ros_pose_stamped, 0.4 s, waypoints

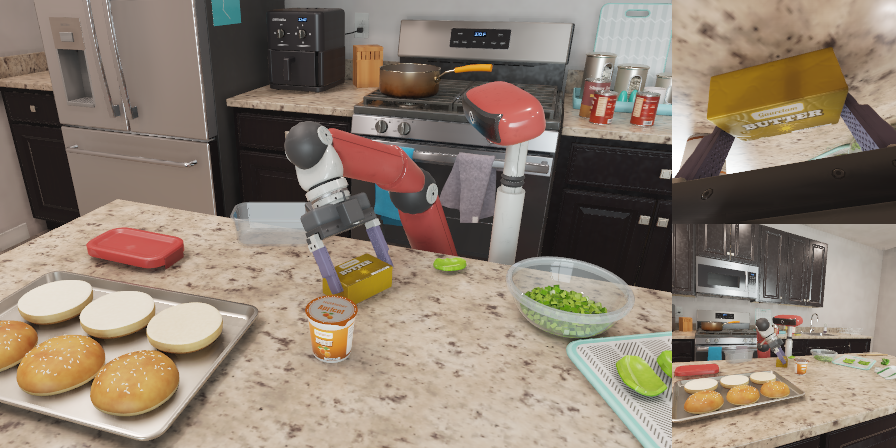R 133 482 948, -51 26 -82, -46 -89 1, 100. Camera -106 1186 1369, 34 -85 -41, -93 -37 0
pose: {position: {x: 0.1334, y: 0.4824, z: 0.9479}, orientation: {x: -0.927, y: 0.226, z: 0.290, w: 0.067}}
gripper: {position: 0.0997}

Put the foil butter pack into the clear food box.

pose: {position: {x: 0.1361, y: 0.4816, z: 0.9639}, orientation: {x: -0.926, y: 0.229, z: 0.293, w: 0.071}}
gripper: {position: 0.0796}
